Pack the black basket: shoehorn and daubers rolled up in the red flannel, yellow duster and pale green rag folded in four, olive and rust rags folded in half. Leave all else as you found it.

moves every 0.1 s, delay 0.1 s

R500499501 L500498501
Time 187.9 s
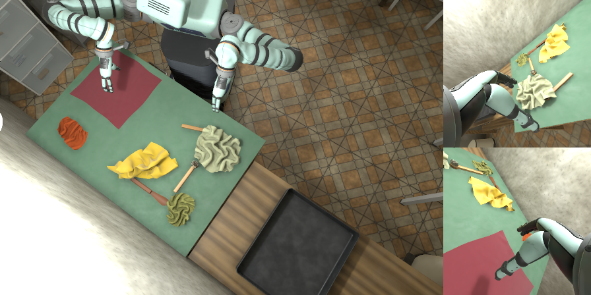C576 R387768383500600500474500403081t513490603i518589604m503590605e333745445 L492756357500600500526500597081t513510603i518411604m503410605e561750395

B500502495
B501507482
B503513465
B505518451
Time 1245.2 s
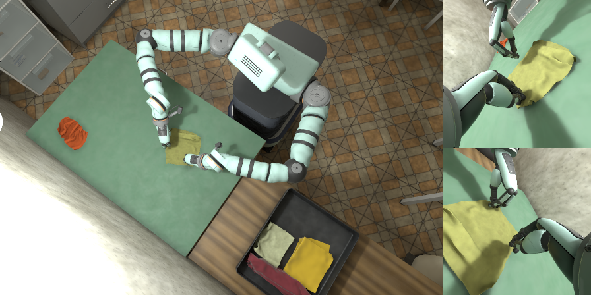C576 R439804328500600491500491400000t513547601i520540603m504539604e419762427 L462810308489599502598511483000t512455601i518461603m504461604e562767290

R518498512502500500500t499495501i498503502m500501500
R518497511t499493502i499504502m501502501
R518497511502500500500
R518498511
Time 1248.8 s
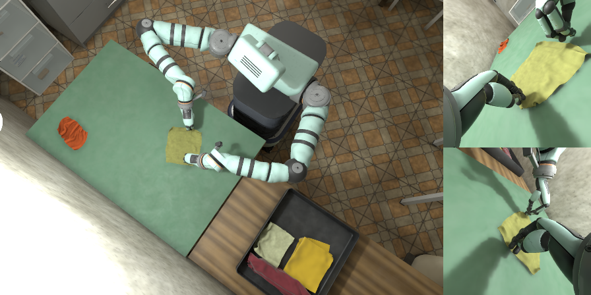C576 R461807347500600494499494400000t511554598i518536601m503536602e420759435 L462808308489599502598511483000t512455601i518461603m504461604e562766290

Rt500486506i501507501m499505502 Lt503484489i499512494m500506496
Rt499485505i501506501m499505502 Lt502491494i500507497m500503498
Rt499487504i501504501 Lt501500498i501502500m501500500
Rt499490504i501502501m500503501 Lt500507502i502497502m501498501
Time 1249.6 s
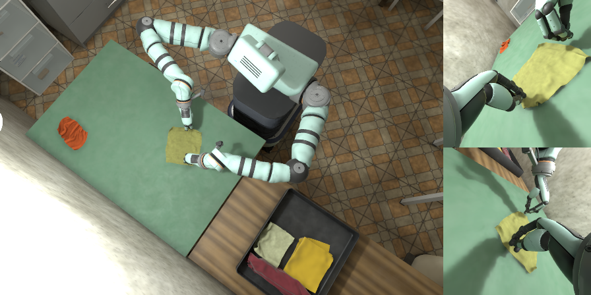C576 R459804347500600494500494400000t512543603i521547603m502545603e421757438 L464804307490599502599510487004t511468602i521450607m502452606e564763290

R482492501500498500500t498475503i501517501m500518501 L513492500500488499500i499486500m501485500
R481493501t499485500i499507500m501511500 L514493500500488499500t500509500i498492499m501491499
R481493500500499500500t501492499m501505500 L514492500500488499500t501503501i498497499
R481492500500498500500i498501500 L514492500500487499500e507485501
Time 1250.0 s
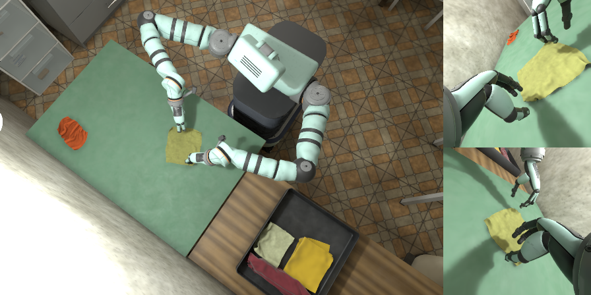C576 R450801347500600494503494400034t510517606i521564604m503564604e422756443 L470801307491600500599509506037t510486603i520436607m503437605e569757289

R481492501 L514493500500487499500t501500501i499500499
R481492501500499501500i499500501m500500501 L514493500500488499500
R482493500500499501500t501500500i499500501 L514492500500488498500t501499500
R481493500500498500500 L515493500501487498500t501499501i499500499
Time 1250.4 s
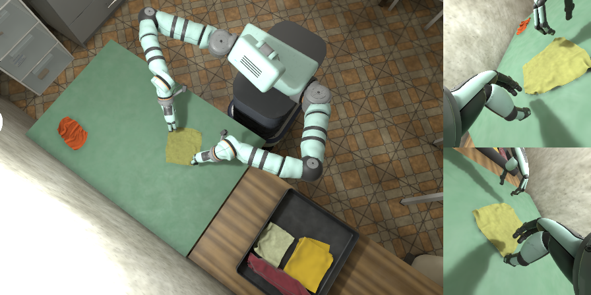C576 R441799347500600494505494400036t511515605i519564605m503564605e423755445 L476799307493600498597508525037t511486604i519436606m503436605e572751290

R481492501 L514493500500487499500
R481492501500499500500t501500499i499499500 L514492500500488499500
R482493501500499501500 L514492500500488499500t501500500
R483493500500498501500 L513493500500489499500
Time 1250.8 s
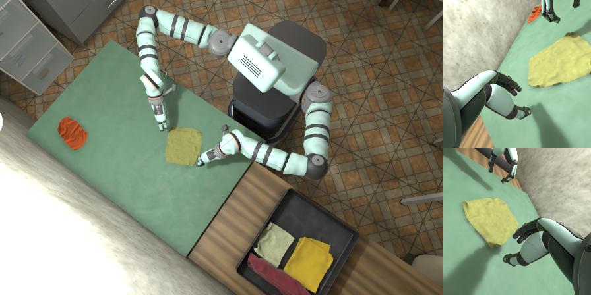C576 R432796348501600494507494400036t512515605i518564605m503564605e424755447 L481796306494600497590507543036t512485605i518436605m503436605e575745291

R487494500 L510495500500492499500
L506497500500496499500
hold
L501498501
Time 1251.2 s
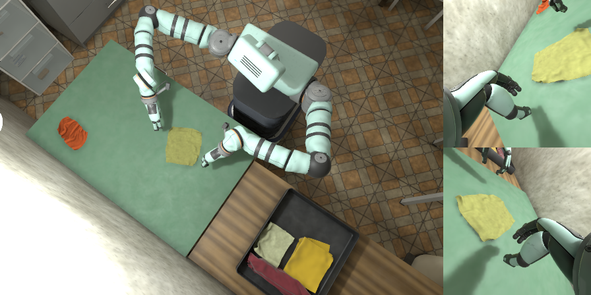C576 R429795348500600494509494401036t512515604i518563605m503564605e423755447 L484795306495600497586506550036t513485605i518436605m503436605e576743292

hold
hold
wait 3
R504500494501500500500 L496500505501495500500
R507501488501499500500 L490502510501489500500
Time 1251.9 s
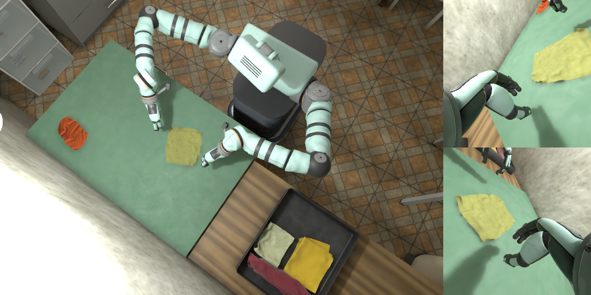C576 R429795347500600494509494401036t512515604i518563605m503564605e423755445 L484795307495600497586505551036t513485605i518436605m503436605e574743292

R508502486501498500500 L487503512500487499500
R508502486 L488502513500488499500
R508502486501499501500 L488502512500488500500
R508502486501498501500e496503480 L488502512501488500500
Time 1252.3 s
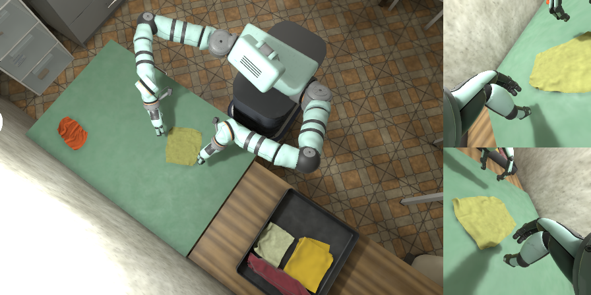C576 R432797341501600496511496401036t512515604i518563605m503564605e421757438 L478797312497600498575504566036t513485605i518436605m503436605e563739297

R508502486 L489502512501488499500
R508501486500499500500 L489502512500488499500
R508504487501499500500 L489504511500488500500
R508505486 L489505510500489500500
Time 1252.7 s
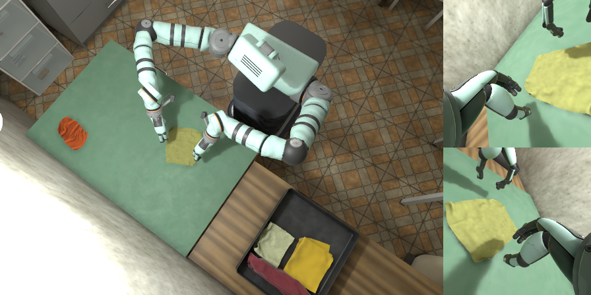C576 R435799334500600498513498401036t512515604i518563605m503564605e420759430 L471799317499600498559502580036t513485605i518436605m503436605e552737305

R508507487 L490507510500491500500
R507509488 L491509509500493501500
R507509489 L493510507500494501500
R506509491 L495510505500495500500
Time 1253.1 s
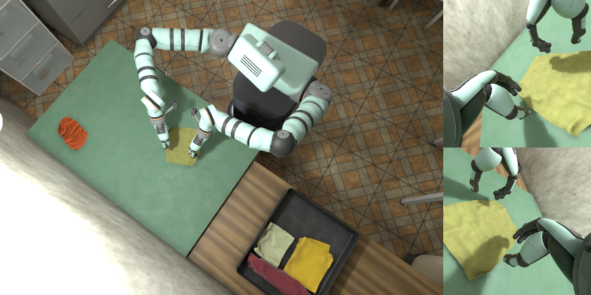C576 R437803329500600498513498401036t512515604i518563605m503564605e420761424 L467803321499600499550502586036t513485605i518436605m503436605e544738310

R504509495 L497509504
R502508499 L499507502
R502504500 L501503501
hold
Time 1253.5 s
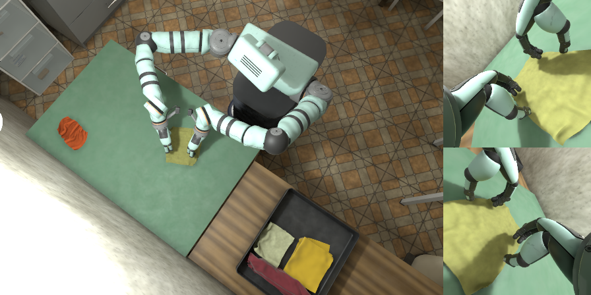C576 R438807327500600498513498401036t512515604i518563605m503564605e419763423 L466807322499600498547502588036t513485605i518436605m503436605e541739311

R502498501500499500500
hold
hold
R501501500 L501501500
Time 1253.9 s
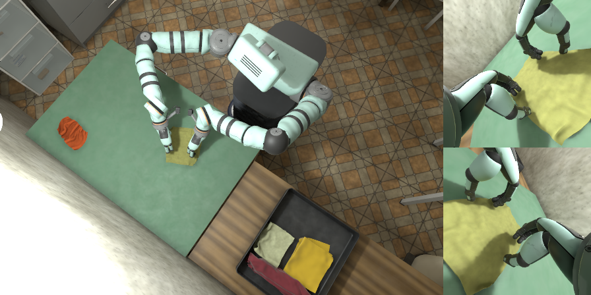C576 R439807327500600498514498401036t512515604i518563605m503564605e419763423 L466807322499600498547502588036t513485605i518436605m503436605e541739311

R501503500 L501504500
R501504500 L501504500
R501504500 L502504500
R501503501 L502504500
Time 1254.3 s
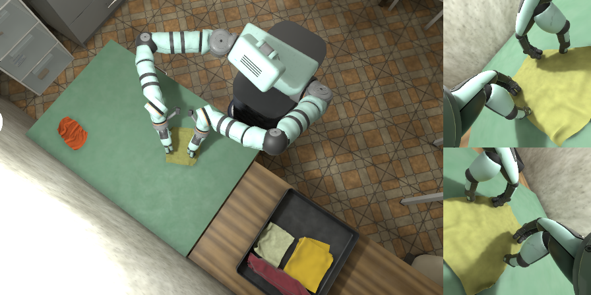C576 R439809327500600498514498401036t512515604i518563605m503564605e419764423 L466809322499600499547502588036t513485605i518436605m503436605e541741311

R502503501 L501503501
L501502501
R501501500t501499500
hold
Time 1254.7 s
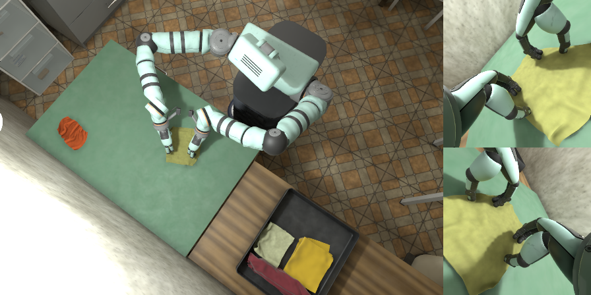C576 R439810327500600498514498401035t511516604i518563605m503564605e419764423 L466810322499600499547502588036t512485604i518436605m503436605e541741311

Rt502499501
Rt502502501i500498501m500497500 Lt500498500i500503500m500503500
R501501499t501504500i500496500m500495500 L500502499t500496500i500505500m500505500
R501501498t501505500i500496500 L500502498
R501501497i500495500m500495500 L500502497t501495500i500505500m500505500
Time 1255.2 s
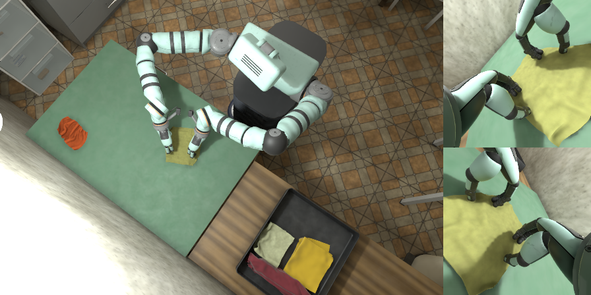C576 R439810327500600498514498401032t511516605i518561605m503561605e419764422 L466810322499600499547501588033t512485604i518439605m503439605e541742311

R501501496t501501500i500496500m500495500 L500502497t501500500i500505500m500505500
R501501496i500495500m500495500 L500502497t501499500i500505500m500505500
R501501497i500495500m500495500 L499502496i500505500m500505500
R501501497t501502500i500495500m500495500 Lt501498500i500505500m500505500
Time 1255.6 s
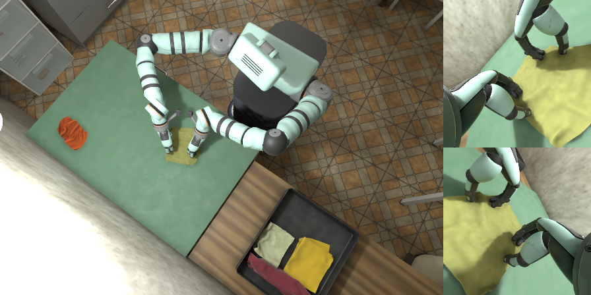C576 R439810326500600499514499401029t511514605i518555605m503555605e419765421 L465810321499600499547501588030t512488605i518445605m503445605e541742310

R501501497i500495500m500495500 L500502497i500505500m500505500
R501501497i500495500m500495500 L500502497t501497500i500506500m500505500
R501501497i500495500m500494500 L500502497i500506500m500505500
R501501497i500495500m500494500 L500502497i500506500m500505500
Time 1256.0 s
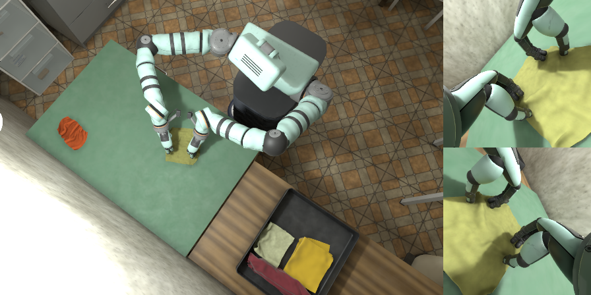C576 R439810325500600498514498401024t512513605i518550605m503549606e419765420 L465810320499600499547501588026t512489605i518450606m503451605e541743310

R501501497i500494500m500494500 L500502498i500507500m500505500
R501501497i500494500m500494500 L500502498i500507499m500505500
R501502497i500494499m500494500 L500502498i500507498m500505500
Ri500494499m500494500 Li500506498m500505500
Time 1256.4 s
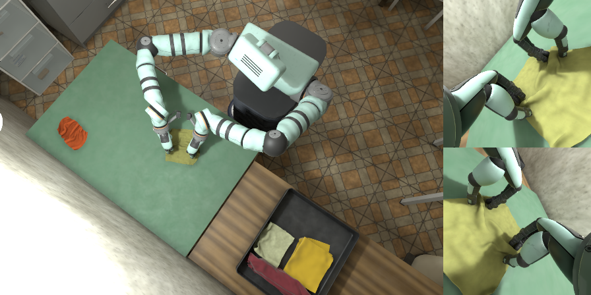C576 R439810323500600498514498401017t512513605i518543606m503542606e420765418 L464810319499600499547502588019t513488605i518457606m503457605e541743310

Rt501513498i499495498m501497498 Lt500489499i499503499m500502499
Rt503527494i498488494m501494496 Lt502475495i498510496m501505497
Rt504538486i497482489m501490493 Lt503463488i497517490m501509494
Rt504534485i497484489m501490494 Lt504464486i497519488m501511494
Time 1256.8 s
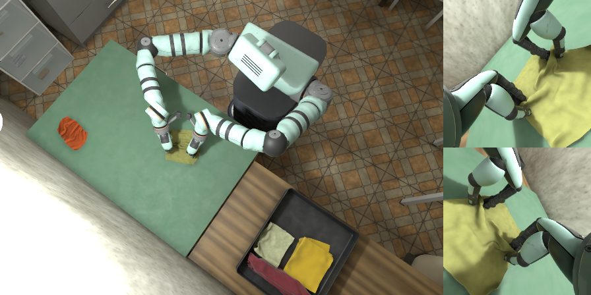C576 R439810323500600498514498401000t512523604i517534602m504537603e420765418 L464810319499600499547501588001t513477603i518465603m504462604e541743310

Lt504469486i496518488m501509495
R501500500t505532486i497483489 Lt504470487m501508496
Rm501491495 Lt504469486
Rt505532485 Lt504469486
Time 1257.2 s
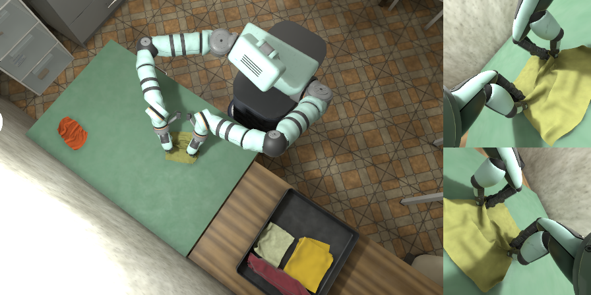C576 R439810323500600498514498401000t512527603i517535603m504536603e420765419 L464810318499600499547501588000t513475603i518464603m504466603e541743310

Lt504468486
Rt505532484 Lt504468485
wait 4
R501499500 L501499500
R501497500 L501498500
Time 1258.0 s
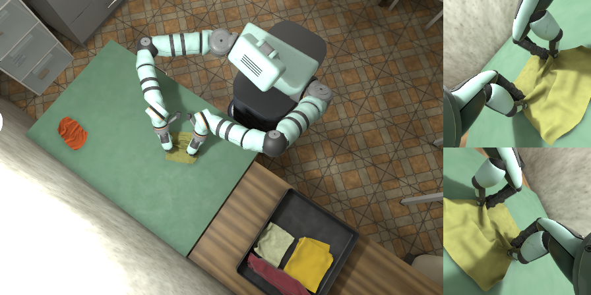C576 R439810323500600498514498401000t512528603i517535603m504536604e420765419 L464810318499600499547502588000t513474603i518463604m504465603e541743310

R501496500 L501496500
R501495500 L501495500
hold
R501496501 L502497501
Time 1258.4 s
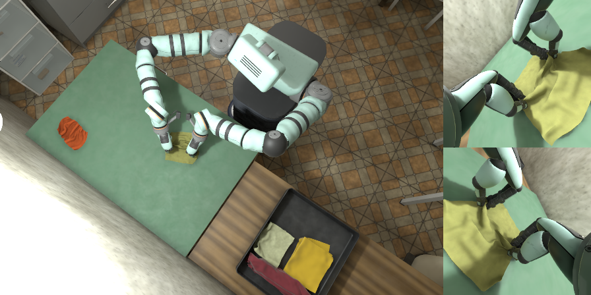C576 R439809323500600498514498401000t512528603i517536603m504536604e420765419 L464809318499600498547502588000t513473603i518463604m504465603e541742310

R501491501 L502491501
R502485501 L502484501
R502481502 L502481501
R502481502 L501481502
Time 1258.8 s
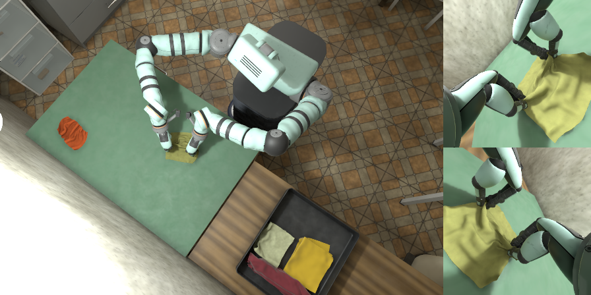C576 R439804323500600498514498401000t512528603i517536603m504536604e420763419 L464804319499600498547502588000t513473603i518462604m504465603e542739311

R501481501500501500500 L501481502
R501481501 L502481501
R503481502 L502481501
R504481502 L503482501
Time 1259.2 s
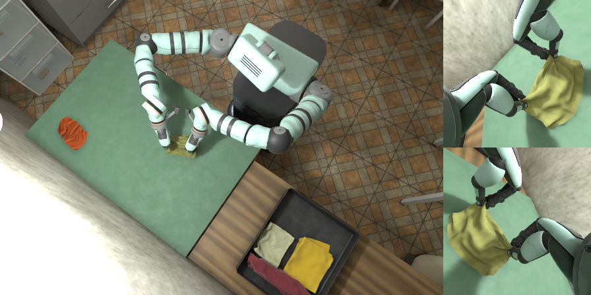C576 R439796324500600498513498401000t512528603i517536603m504536604e420760419 L464796319499600498547502588000t513473603i518462604m504465603e544735312

R506482501e502490497 L505482500
R508482500500501500500e502491496 L507482499500501500500
R510483500500503500500 L510483498500503500500
R512485500499505500500 L512485497500505500500
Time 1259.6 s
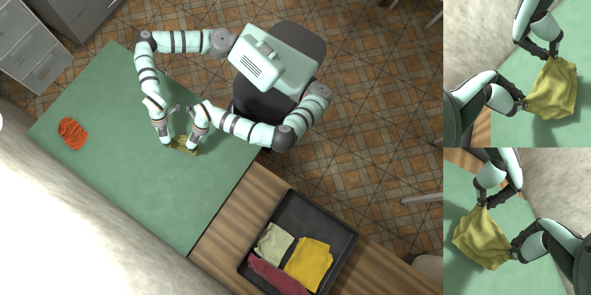C576 R442789324500600498511498401000t512528603i517536603m504536604e421755419 L467789319499600498549502587000t513473603i518462604m504465603e548732311

R514486500499506500500 L513487496499506500500
R515488500500505500500 L514488496499505501500
R516489500500505500500 L515489496500505501500
R517489500499505500500 L515489495500505500500
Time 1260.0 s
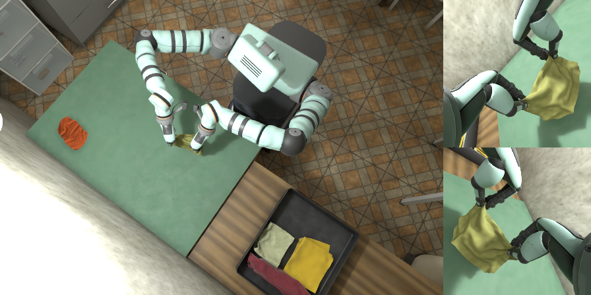C576 R448784324500600497503497400000t512528603i517536603m504536604e422752417 L472784317498600498556503583000t513473603i518462604m504465603e555730307

R517489500499505500500 L515489495500505500500
R516490500500505500500 L515490495500505500500
R517491499500505500500 L516491495500505500500
R518492499500505500500 L516492495500505500500
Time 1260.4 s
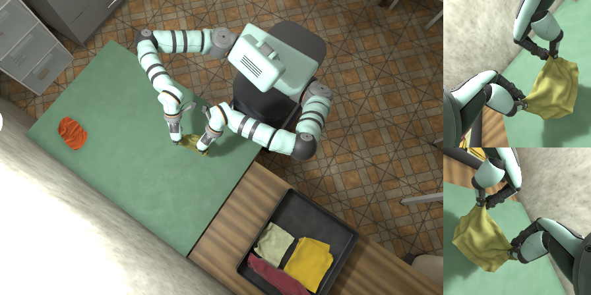C576 R455780324500600496495496400000t512528603i517536603m504536604e423749414 L479780315497600498563504578000t513473603i518462604m504465603e563729303

R518492500499505500500 L516493495499505500500
R518493500499505500500 L516494496499506500500
R518495499500506500500 L516494496500506500500
R519496499500506500500 L516495495500505500500
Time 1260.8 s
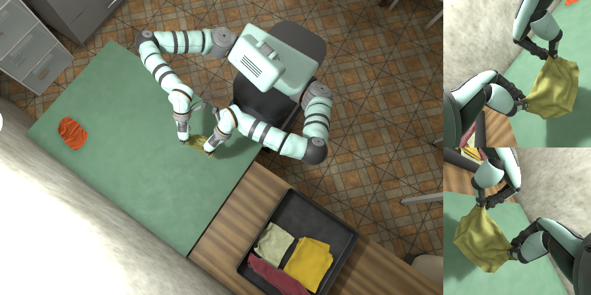C576 R463778323499600496486496401000t512528603i517536603m504536604e425745410 L485778312497600497569505572000t513473603i518462604m504465603e572730299

R519496500499505500500 L516496495500505500500
R518496500499505500500 L516497496500505500500
R519496500500505500500 L516497496500505500500
R519496500500505500500 L517496496500505500500
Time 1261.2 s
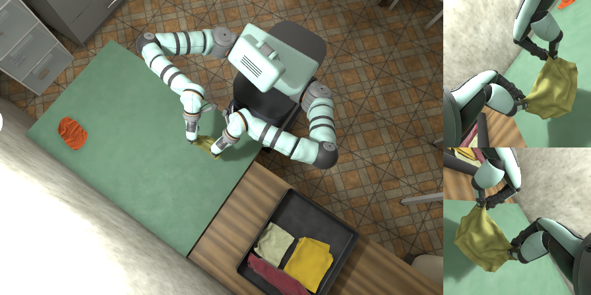C576 R471777323499600495479495402000t512528603i517536603m504536604e428742405 L492777310496600497575505566000t513473603i518462604m504465603e580732296

R519496500499505500500 L517496496500505500500
R517496500499505500500 L515497497500505500500
R510497500 L509498498
L503498500
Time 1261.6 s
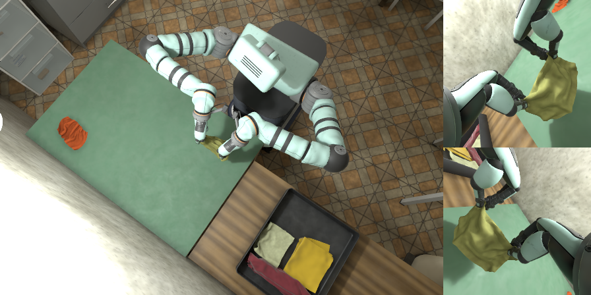C576 R477776322498600494472494404000t512528603i517536603m504536604e431738401 L498776308496600497579505561000t513473603i518462604m504465603e588734295

R500499501
Li496521487
hold
hold
hold
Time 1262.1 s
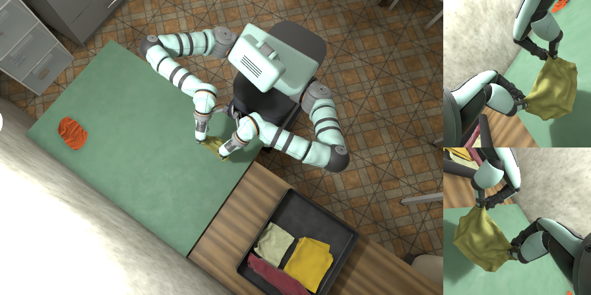C576 R477776322499600494472494404000t512528603i517536603m504536604e431738401 L498776308496600497579505562000t513473603i518462604m504465603e588733295

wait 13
B500503500
B499509500
B498517500
B497525500
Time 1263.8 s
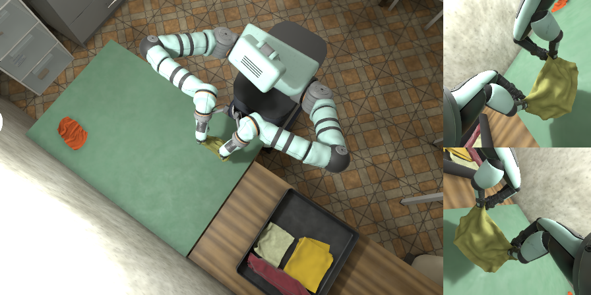C576 R479776321499600494472494404000t512528603i517536603m504536604e435738399 L499776307496600497579505562000t513473603i518462604m504465603e591733293

B496532500
B495539500
B494545500
B493550500
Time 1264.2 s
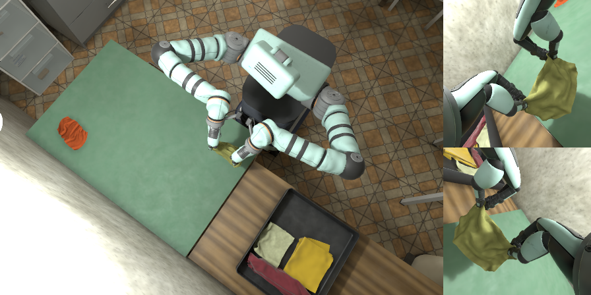C576 R493776314499600494472494404000t512528603i517536603m504536604e450738391 L513776300496600497579505562000t513473603i518462604m504465603e606733285

B493555500
B492559500
B492563500
B492566500
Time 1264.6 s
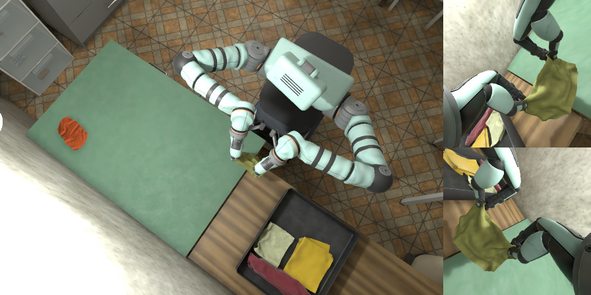C576 R515776303499600494472494404000t512528603i517536603m504536604e473738379 L536776288496600497579505562000t513473603i518462604m504465603e629733273

B491568500
B491569500
B491570500
B491570500
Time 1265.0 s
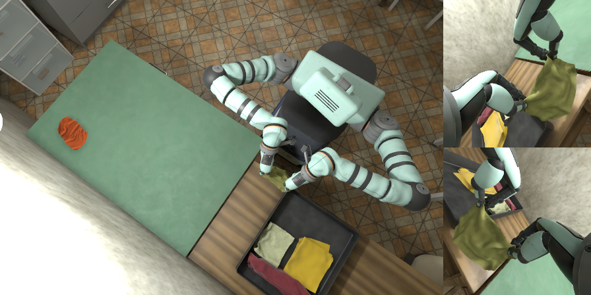C576 R542776288499600494472494404000t512528603i517536603m504536604e500738365 L563776274496600497579505562000t513473603i518462604m504465603e656733259

B491569500
B491566500
B492563500
B492560500
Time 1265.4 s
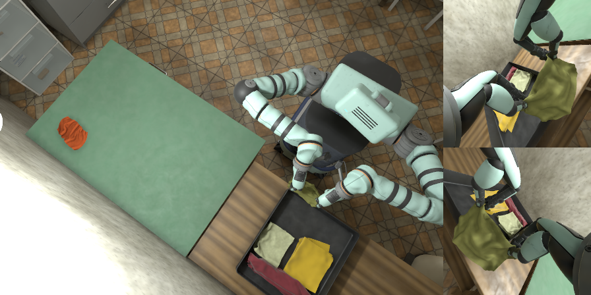C576 R569776274498600495472494404000t512528603i517536603m504536604e527738351 L590776260496600497579505562000t513473603i518462604m504465603e683733245

B493555500
B493550500
B494545501
B495539500
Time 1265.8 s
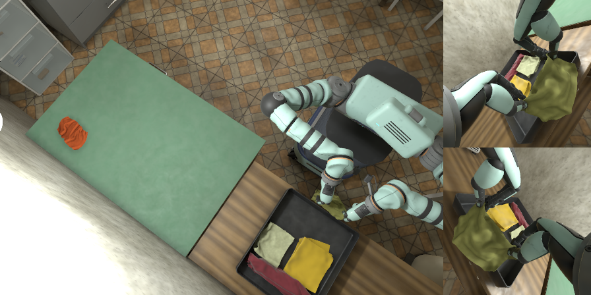C576 R591776263498600495472494404000t512528603i517536603m504536604e547738341 L611776249496600497579505562000t513473603i518462604m504465603e703733235

B496532500
B497526500
B498518500
B499510500
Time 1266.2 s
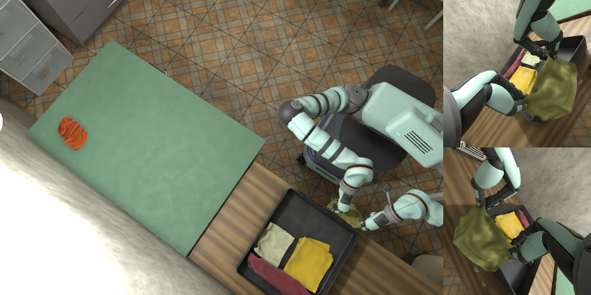C576 R603776257498600495472494404000t512528603i517536603m504536604e557738335 L623776243496600497579505562000t513473603i518462604m504465603e713733229

hold
hold
hold
hold
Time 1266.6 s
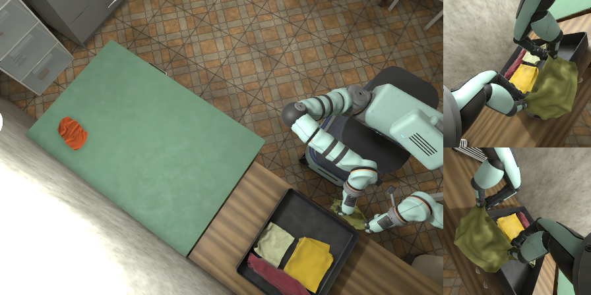C576 R604776256499600494472494404000t512528603i517536603m504536604e558738335 L624776242496600497579505562000t513473603i518462604m504465603e714733229

hold
hold
hold
hold
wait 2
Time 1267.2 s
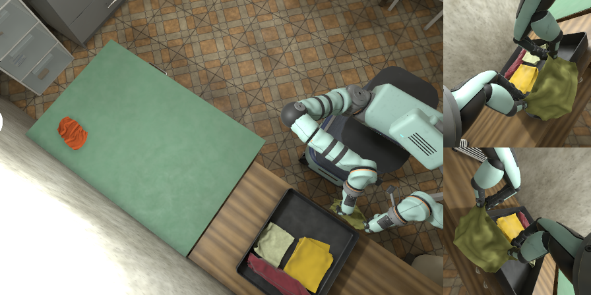C576 R604776256499600494472494404000t512528603i517536603m504536604e558738335 L624776242496600497579505562000t513473603i518462604m504465603e714733229

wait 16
R502503506 L502503505
R504508510 L504508510
R504510510 L504510510
R503511508501500500500 L503511508
